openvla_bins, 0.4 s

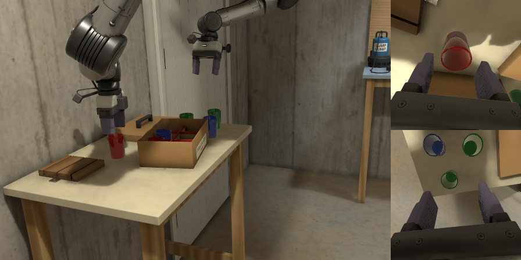R 37 -214 1412, -8 100 1, -91 -8 41, 65. L -250 -10 1196, 5 95 29, 22 -30 93, 65. Base. Camera 426, -5 -95 -29

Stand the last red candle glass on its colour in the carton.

128 128 128 128 128 128 176 129 146 134 128 127 129 127 128 128 128
